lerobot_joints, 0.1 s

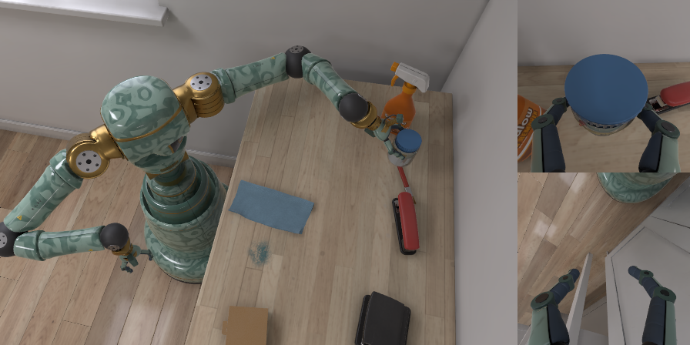R joints 44 76 -57 144 57 -83 -24, 280 -208 730, 15 0 -99, 0 100 0, 50, tips 0 -31 97, 0 30 97. L joints 103 84 -78 94 49 -68 141, 474 506 969, 65 51 -56, 62 -79 0, 57, tips 0 35 96, 0 -33 97. Torso joints 227. Camera 749 -55 1829, -42 22 -88, 54 84 -5
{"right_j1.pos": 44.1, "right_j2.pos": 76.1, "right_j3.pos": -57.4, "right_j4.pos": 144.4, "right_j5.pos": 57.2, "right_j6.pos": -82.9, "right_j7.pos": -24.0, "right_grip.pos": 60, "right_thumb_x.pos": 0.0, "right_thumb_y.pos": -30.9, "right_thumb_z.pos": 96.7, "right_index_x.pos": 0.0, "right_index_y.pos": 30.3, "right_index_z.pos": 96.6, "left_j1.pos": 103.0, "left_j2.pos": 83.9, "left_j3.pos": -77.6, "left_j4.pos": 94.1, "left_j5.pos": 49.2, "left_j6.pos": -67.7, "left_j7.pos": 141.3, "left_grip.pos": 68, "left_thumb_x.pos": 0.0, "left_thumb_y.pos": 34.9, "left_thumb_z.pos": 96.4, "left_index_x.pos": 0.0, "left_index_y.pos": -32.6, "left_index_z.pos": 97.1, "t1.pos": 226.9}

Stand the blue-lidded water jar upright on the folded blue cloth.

{"right_j1.pos": 44.2, "right_j2.pos": 76.1, "right_j3.pos": -57.4, "right_j4.pos": 144.3, "right_j5.pos": 57.2, "right_j6.pos": -82.9, "right_j7.pos": -24.0, "right_grip.pos": 60, "right_thumb_x.pos": 0.0, "right_thumb_y.pos": -31.0, "right_thumb_z.pos": 96.7, "right_index_x.pos": 0.0, "right_index_y.pos": 30.6, "right_index_z.pos": 96.6, "left_j1.pos": 102.3, "left_j2.pos": 87.9, "left_j3.pos": -76.4, "left_j4.pos": 102.9, "left_j5.pos": 54.3, "left_j6.pos": -65.2, "left_j7.pos": 137.6, "left_grip.pos": 51, "left_thumb_x.pos": 0.0, "left_thumb_y.pos": 7.0, "left_thumb_z.pos": 91.0, "left_index_x.pos": 0.0, "left_index_y.pos": 7.0, "left_index_z.pos": 83.2, "t1.pos": 227.0}
